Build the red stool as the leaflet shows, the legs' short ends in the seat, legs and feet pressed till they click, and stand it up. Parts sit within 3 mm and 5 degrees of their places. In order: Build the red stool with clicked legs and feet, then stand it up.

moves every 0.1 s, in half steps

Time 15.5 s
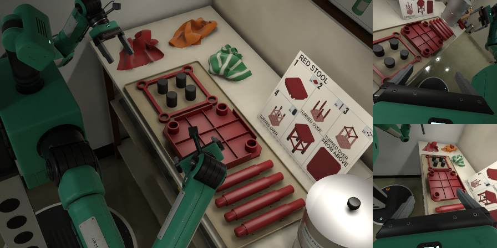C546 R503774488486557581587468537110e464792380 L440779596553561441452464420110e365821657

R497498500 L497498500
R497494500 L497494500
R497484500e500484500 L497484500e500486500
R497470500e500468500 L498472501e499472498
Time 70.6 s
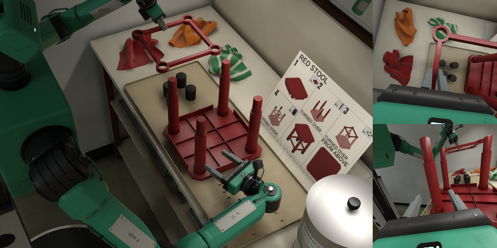C546 R519810509428500569569499572071e482810417 L476776636536591519546500411013e376774633

L526434429492496496500e533436522
L532464408491496495500e543456509
L536484398488496494500e548472500
L541496397491496495500e560492489
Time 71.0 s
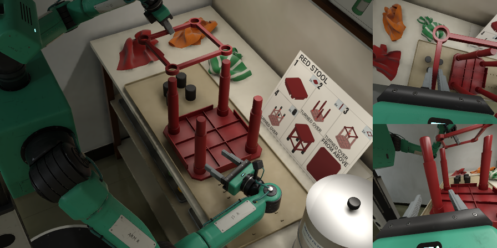C546 R519810509428500569569499572071e482811417 L484767616538591514550492414013e384763636

L544496397493498495500e569490484
L548498399e576484481
L550496402500502500500e576476481
L555498405504506502500e584470474
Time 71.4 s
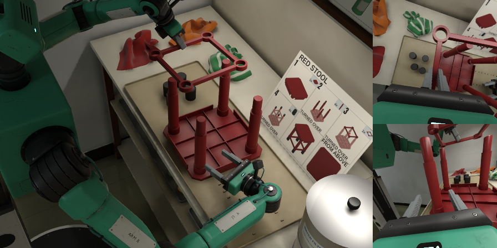C546 R519810509428500569569499572071e482810417 L493767597539591514550491414013e400760632

L558498409507508502500e586462470
L556498413508506504500e585458466
L551498422510506503500
L535512444506506501500
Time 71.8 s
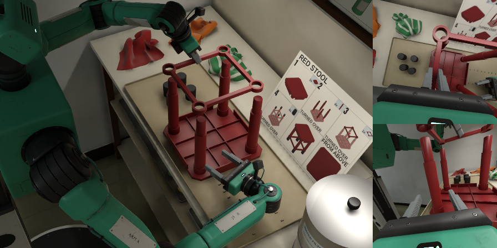C546 R519810509428500569569499572071e482811417 L506767579537591518546499411013e418751625

L518524471503504500500
L505518491
L499504498
hold
L497498500499500498500
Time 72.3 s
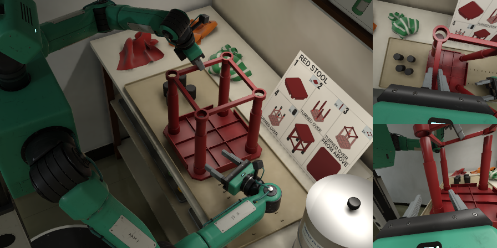C546 R519810509428500569569499572071e482811417 L508771575537591519545501411013e422753622

L497500500
L496510501497500500500
L497522502
L497532502
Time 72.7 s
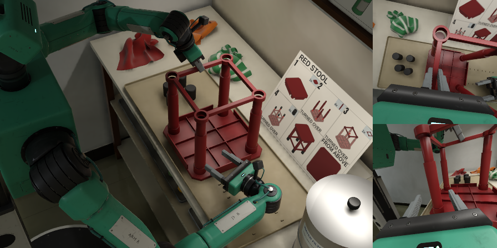C546 R519810509428500569569499572071e482811417 L508774575537591518545500411013e421754622

L496538501499500498500
L497546500
L499552498
L497546500
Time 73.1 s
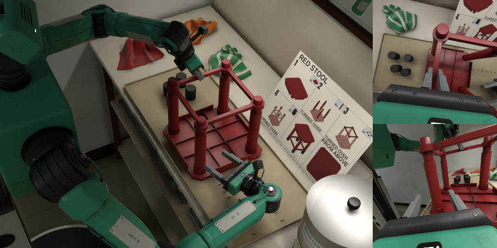C546 R519810509428500569569499572071e482811417 L508784575537591518545499411013e418760622

L497534500
L497516500
hold
hold
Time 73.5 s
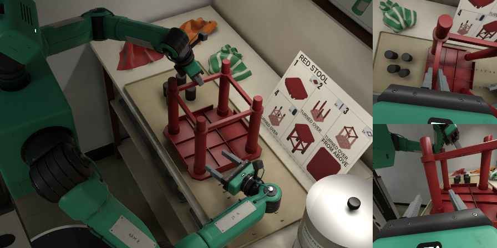C546 R519810509428500569569499572071e482811417 L508789575537591518545499411013e417762622

L497500500500500500521
hold
hold
hold
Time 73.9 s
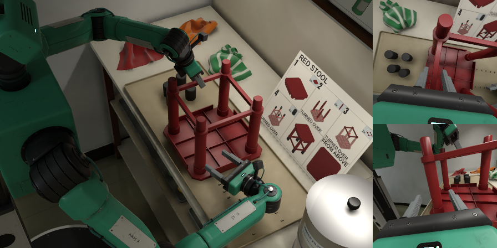C546 R519810509428500569569499572071e482811417 L508789575537591518545499411034e417762622

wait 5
L497498502
hold
hold
hold
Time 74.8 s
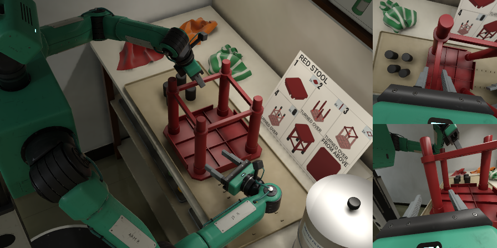C546 R519810509428500569569499572071e482811417 L508789575537591518545499411034e417762622

L496472498500500500503
L493446501500500500508
L487440523500502500500
L481454550500504500504
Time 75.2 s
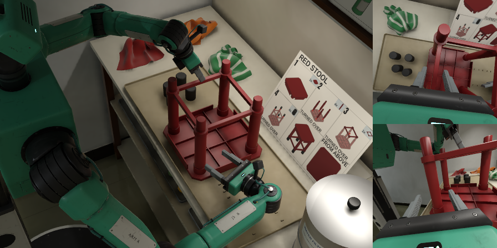C546 R519810509428500569569499572071e482811417 L507782576537591518544499410042e417758624

L479498573502506499500
L480544582502508499504
L483572582500508500500
L484580574500508500504
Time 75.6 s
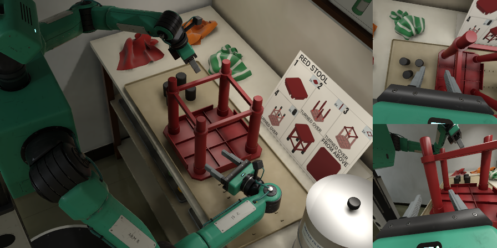C546 R519810509428500569569499572071e482811417 L503787594538591516539500408050e403760631

L486590560502506499500
L488596550502506499504
L489596541500506500500
L490590539500506500500
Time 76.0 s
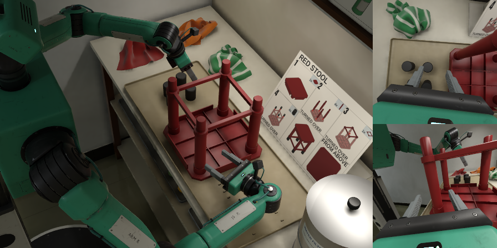C546 R519810509428500569569499572071e482811417 L501808606539591514535500406058e392767632

L492574529
L493552521502502499500
L495524509502502499500
hold
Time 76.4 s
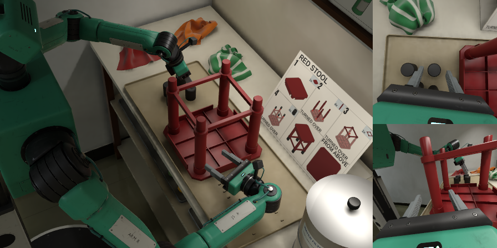C546 R519810509428500569569499572071e482811417 L500820611540591514532500405058e388770632

hold
hold
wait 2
L500498497
hold
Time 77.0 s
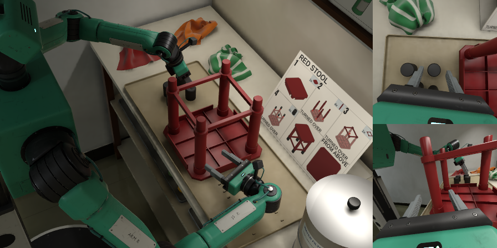C546 R519810509428500569569499572071e482811417 L500820610540591514532500405058e388770632

hold
hold
L503518500
L506540501
L507556502
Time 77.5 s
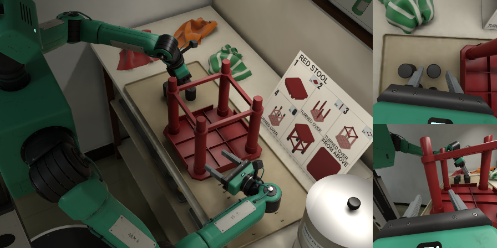C546 R519810509428500569569499572071e482811417 L501824611540591514532500405058e389772631

L508560504
L507552502
L503538500
L500520500e505502496
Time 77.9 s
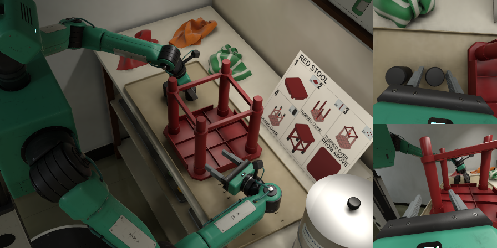C546 R519810509428500569569499572071e482811417 L502836611540591514532500405058e390777628

hold
hold
L499498498500500500460
L499498498500500500460
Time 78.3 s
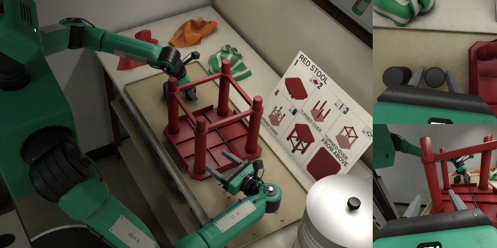C546 R519810509428500569569499572071e482810417 L502837611540591514532500405057e390776628

L499498498500500500460
L499496498499500498490
L499496498499500498490
L497498500500500500490
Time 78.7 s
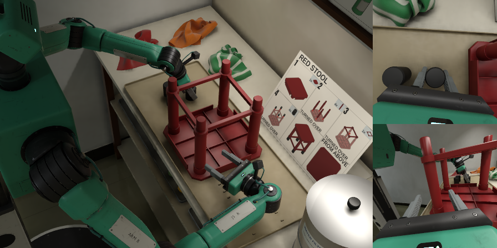C546 R519810509428500569569499572071e482810417 L502837611540591513532500405041e390776629

hold
hold
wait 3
L499472498
L499446498
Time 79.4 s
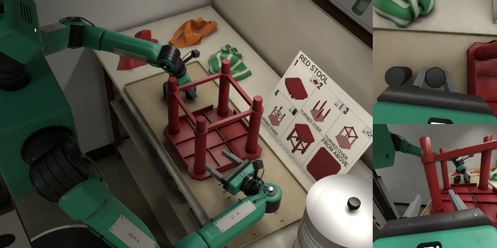C546 R519810509428500569569499572071e482810417 L502833611540591513532500405041e390776629

L499420498
L500404497500502500500
L501394494
L502394493500504500500
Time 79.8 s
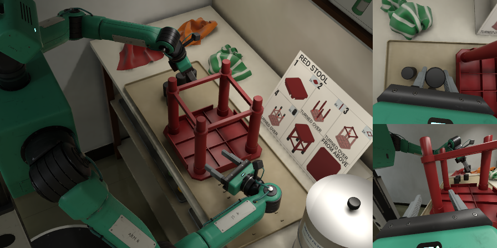C546 R519810509428500569569499572071e482810417 L503813611540591513531500405041e391769632

L504396492
L504394492500504500500
L504394489500506500500
L507394487500506500500
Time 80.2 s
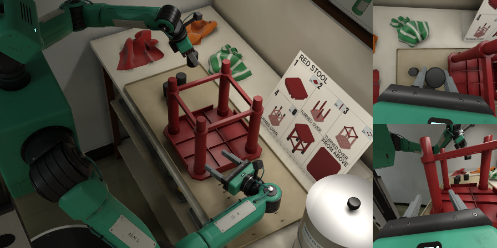C546 R519810509428500569569499572071e482810417 L504790609541590511528500404041e394760634

L516400475501504502500
L524406463501504502500
L536418449500506500500
L546432436e575464472
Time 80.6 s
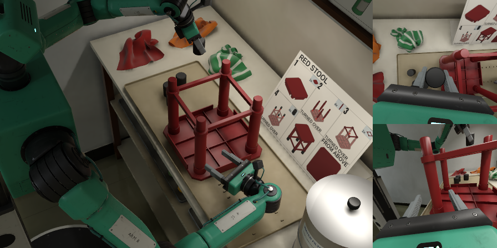C546 R519810509428500569569499572071e482810417 L510773602541591510524500403041e405752632

L553452425500504500500
L558470419500504500500
L561484416502504499500
L563492415500504497500
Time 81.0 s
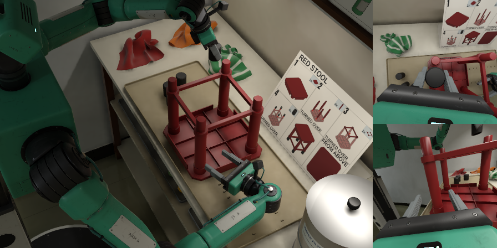C546 R519810509428500569569499572071e482810417 L524765583541591509521501402041e423747623

L563494415
L561494416499502498500
L560494415500504500500
L560494415
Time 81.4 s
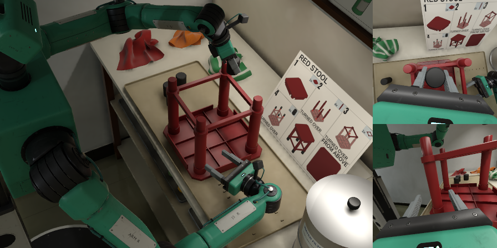C546 R519810509428500569569499572071e482810417 L537765566541591508519500402041e438744609

L560494415502504499500
L561496416
L559498420499504498500
L553504428
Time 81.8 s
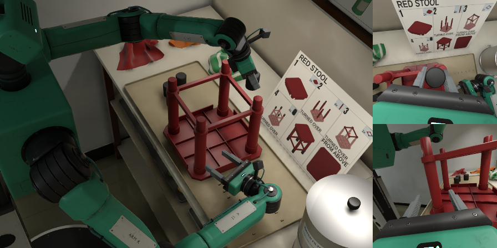C546 R519810509428500569569499572071e482810417 L550765548541591508517501401041e451740591

L533518454
L513530477
L502522496
hold
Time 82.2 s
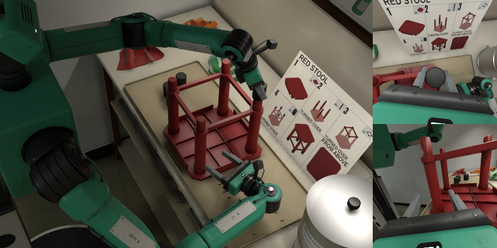C546 R519810509428500569569499572071e482810417 L556769541542591507516500401041e454741585

hold
hold
hold
hold
L495498504
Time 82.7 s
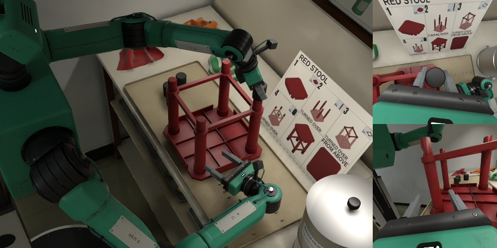C546 R519810509428500569569499572071e482810417 L556769541542591507516500401041e455741585

L494498505
hold
L496498501
hold
hold
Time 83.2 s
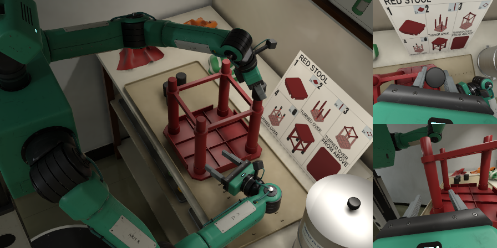C546 R519810509428500569569499572071e482810417 L555769541542591507516500401041e454741585

L497510500
L499522498
L499532498502500499500
L498536501
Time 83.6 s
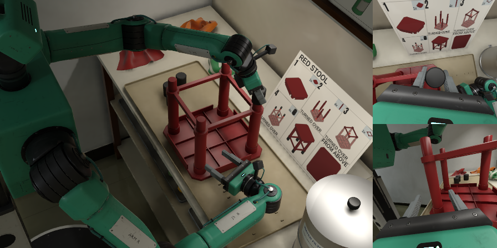C546 R519810509428500569569499572071e482810417 L556775541542590508516501401041e454744585

L496540501
L496542501
L497540500
L497532500
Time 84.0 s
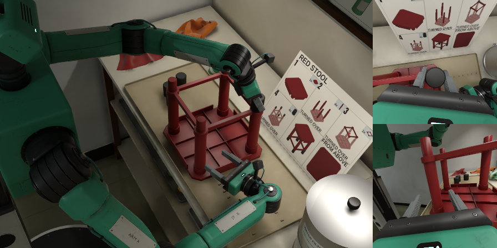C546 R519810509428500569569499572071e482810417 L556782541542590508516501401041e453748585

L497524500
hold
L497514500
L497504500
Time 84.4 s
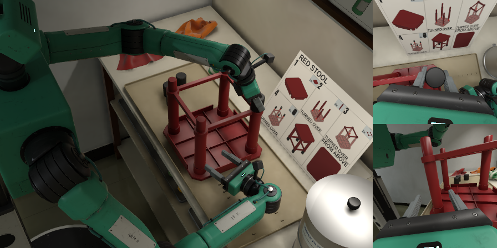C546 R519810509428500569569499572071e482810417 L556782541543590508516501401041e453748585

L497496500
L496490501
L496488501
hold
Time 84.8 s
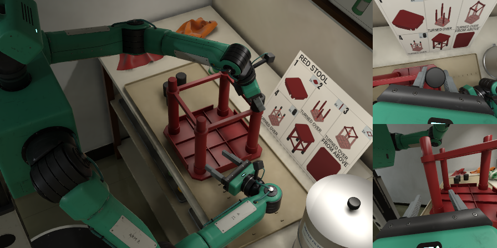C546 R519810509428500569569499572071e482811417 L556782541543590508516501401041e453748586

hold
hold
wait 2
L494498499
L494502499500500500523
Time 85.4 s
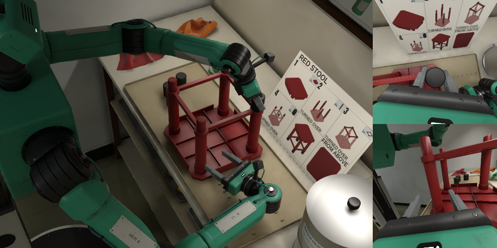C546 R519810509428500569569499572071e482810417 L556782541543590508516501401041e453748586

L496502501
hold
hold
hold
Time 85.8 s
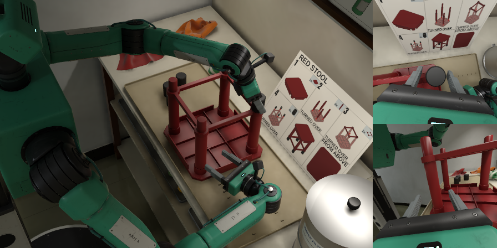C546 R519810509428500569569499572071e482810417 L556782541543590508516501401064e453748586

L497500500
hold
hold
hold
L484474500e501496502
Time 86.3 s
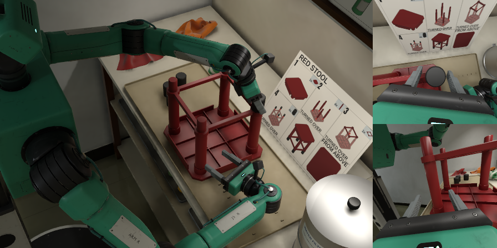C546 R519810509428500569569499572071e482810417 L555782541542590508516501401064e453748585

L473448498e497488510
L460426501
L449420510498500501500
L438446538497498502500
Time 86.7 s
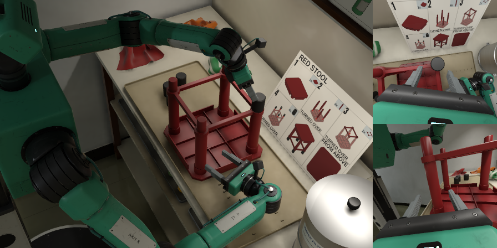C546 R519810509428500569569499572071e482810417 L547767542542590507516500401064e451744591

L433484570495496504500
L431506587497496505500
L432512592497494505500
L432512589495494504500
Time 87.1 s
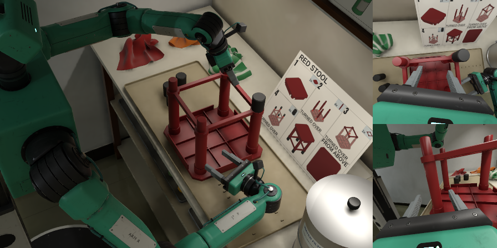C546 R519810509428500569569499572071e482810417 L532768561540592506520498402064e440746607

L434512588495494504497
L434518588497494505497
L436524586497496505500
L437532585498496504500
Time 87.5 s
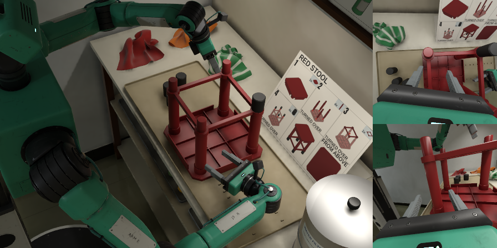C546 R519810509428500569569499572071e482810417 L519773579537593505524496403061e424750621

L440538585498494501500
L443546583500492500500
L448552579501494502500
L453560576501494502500
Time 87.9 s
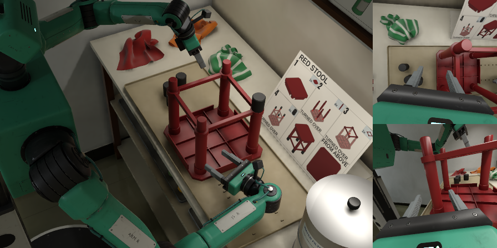C546 R519810509428500569569499572071e482810417 L507784597536593507529496404061e407755630

L456566573502494499500
L458570569503494498500
L461574567503492498500
L462578565506492498500
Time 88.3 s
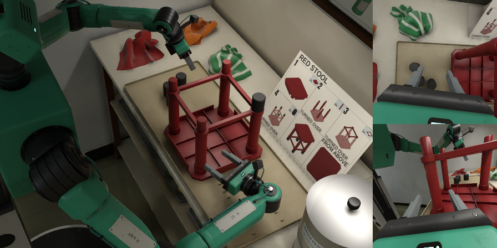C546 R519810509428500569569499572071e482810417 L500798611537592510533497406061e391761635

L464578564506494498500
L466576560505494496500
L469572558503494498500
L473556547503496498500
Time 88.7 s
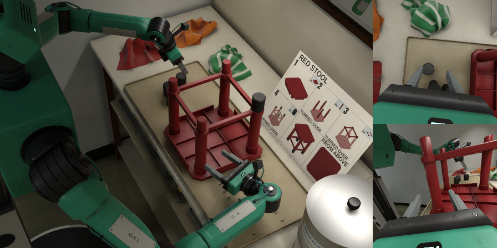C546 R519810509428500569569499572071e482810417 L492815625538591514537499407061e380765636

L481538530
L490518516502498499500
hold
hold
hold
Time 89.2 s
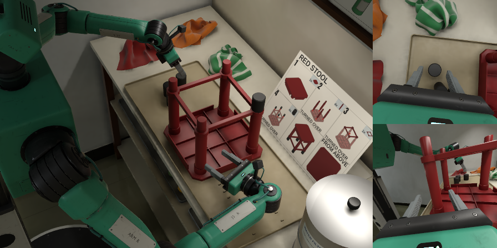C546 R519810509428500569569499572071e482810417 L490820629539591516539500408061e376766636

hold
hold
L501496494
hold
hold
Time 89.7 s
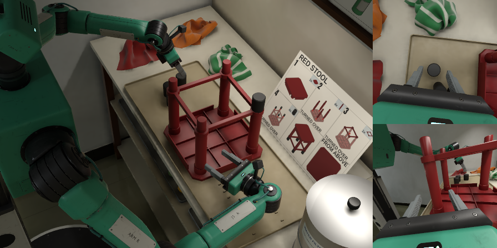C546 R519810509428500569569499572071e482810417 L490820629539591516538500408061e376766636

L500498497
hold
hold
L500512500
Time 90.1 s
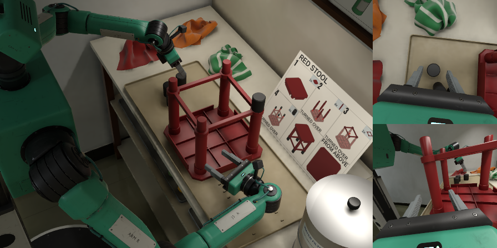C546 R519810509428500569569499572071e482810417 L491820628539591516538500408061e377766636

L503532500
L506552501
L507562505
L505558503
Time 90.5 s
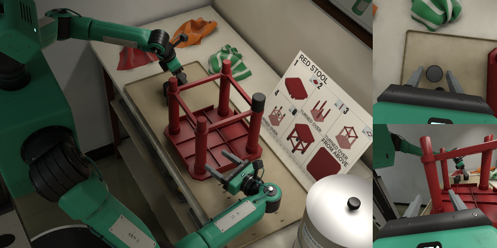C546 R519810509428500569569499572071e482810417 L492831629538591516539500408061e378770634

L506542501
L503524500
hold
hold
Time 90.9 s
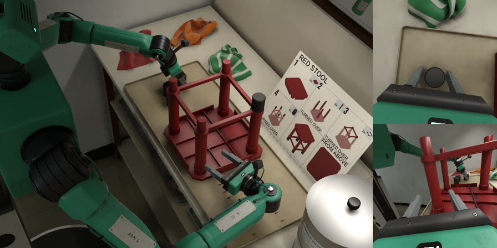C546 R519810509428500569569499572071e482810417 L493837629539591516538500408061e379773633

L498498497500500500460
L499498498500500500460
L499498498500500500460
L499498498500500500490
L499498498500500500490
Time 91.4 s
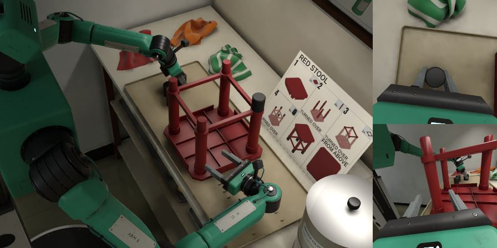C546 R519810509428500569569499572071e482810417 L493837629539591516538500408041e379773633

L499498498502500499490
hold
L499498498500500500500
hold
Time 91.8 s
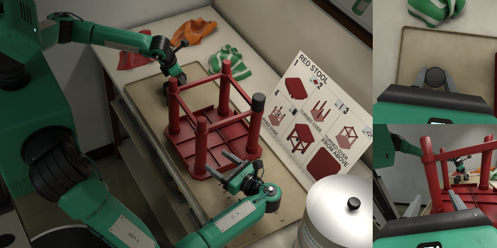C546 R519810509428500569569499572071e482810417 L493837629539591516538500408041e379773633

hold
hold
L499472498
L499444498
L500418497
